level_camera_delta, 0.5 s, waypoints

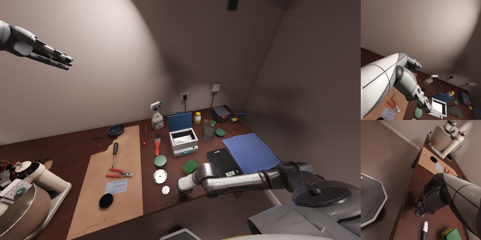R 23 782 237, -2 100 0, -99 -2 -10, 0, tips 18 39 123, 19 63 125, 7 47 74, -11 44 66. L -367 113 423, 68 62 38, 65 -28 -71, 104, tips 9 10 133, 25 -112 135, 7 -113 135, -11 -113 131. Camera 817, 0 67 74, 100 0 0

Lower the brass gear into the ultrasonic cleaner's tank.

R501424552522496512500t501512495i502488494m500501496r500502496 L500500500500500500500
